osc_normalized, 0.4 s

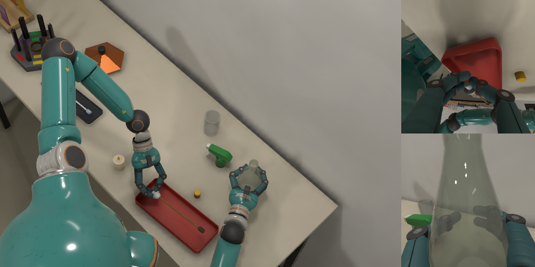R 577 217 98, 60 80 0, 80 -60 -1, 20, tips 0 -21 139, 12 16 139, -12 17 139. L 259 258 63, 0 -60 -80, 99 10 -8, 0, tips 0 10 145, 12 -3 145, -12 -11 147. Base. Camera 63 -516 1607, 22 50 -84, 94 -33 5

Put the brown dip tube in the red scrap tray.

[0.000, 0.000, 0.000, 0.000, 0.000, 0.000, 0.91, 0.000, 0.000, 0.000, 0.000, 0.000, 0.000, 0.000, 0.000, 0.000, -0.008, 0.005, -0.008, -0.013, 0.002, 0.008, 1.00, 0.000, 0.006, 0.004, 0.000, 0.000, 0.000, 0.000, 0.009, -0.009, 0.000, 0.000, 0.000]
